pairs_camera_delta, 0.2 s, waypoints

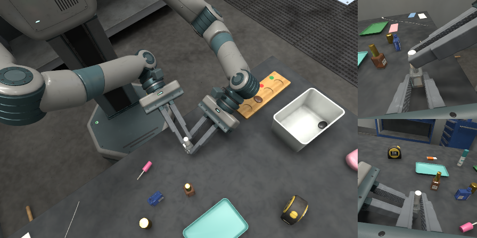R 17 57 711, 50 87 0, -86 49 -16, 14. L 36 90 761, -61 75 26, -60 -65 46, 27. Camera 724, -14 -49 -86

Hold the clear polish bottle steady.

R: position x=+2 y=+3 z=+7 grip=-5 | L: position x=+0 y=+0 z=+0 grip=-6
